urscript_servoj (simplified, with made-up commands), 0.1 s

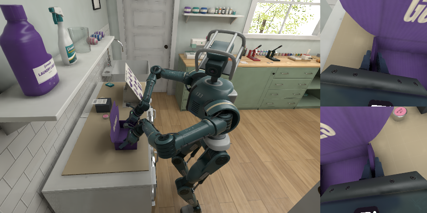R joints 94 27 -120 101 39 -58 100, 567 -106 900, 67 0 -74, -1 -100 -1, 9. L joints 83 26 -108 99 32 -73 86, 569 103 899, 71 11 -69, -2 -98 -18, 18. Torso joints 412. Base. Camera 415 829 1671, -9 -83 -55, -100 8 4
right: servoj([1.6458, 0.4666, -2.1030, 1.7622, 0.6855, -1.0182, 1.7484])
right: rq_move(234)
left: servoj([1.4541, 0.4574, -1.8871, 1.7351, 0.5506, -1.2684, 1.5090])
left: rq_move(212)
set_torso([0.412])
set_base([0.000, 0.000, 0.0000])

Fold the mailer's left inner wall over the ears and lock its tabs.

right: servoj([1.6358, 0.4653, -2.1065, 1.7546, 0.6795, -1.0090, 1.7516])
right: rq_move(255)
left: servoj([1.4552, 0.4472, -1.8897, 1.7218, 0.5543, -1.2896, 1.5078])
left: rq_move(189)
set_base([0.000, 0.000, -0.0002])
